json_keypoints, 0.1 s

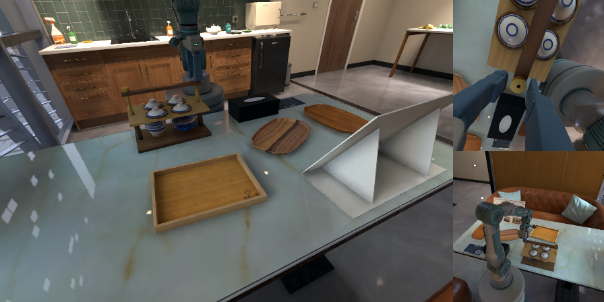R 279 -192 973, -10 4 -99, -95 30 11, 37. Base. Camera 988 -703 1187, -60 57 -56, 71 71 -3
{"arm": {"points": [290.8, -197.3, 1092.1, 305.8, -201.0, 969.7, 251.5, -184.0, 975.9]}, "base": [0.0, 0.0, 0.000]}

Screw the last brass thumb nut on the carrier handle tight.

{"arm": {"points": [290.3, -197.9, 1092.1, 305.7, -194.9, 969.7, 249.8, -205.4, 975.8]}}
